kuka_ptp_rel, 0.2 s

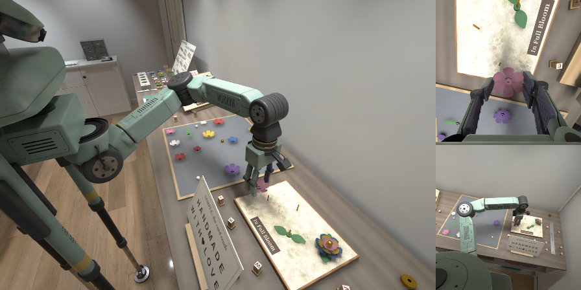R joints -28 109 81 101 70 94 3, 661 -212 949, 0 0 -100, -98 -20 0, 55. Torso joints 617. Base. Camera 397 -567 1406, 29 76 -58, 92 -38 -4

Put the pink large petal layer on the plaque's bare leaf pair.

PTP_REL {A1 7.82, A2 0.32, A3 2.17, A4 -5.72, A5 0.63, A6 0.05, A7 -0.51}
GRIP(55.2)
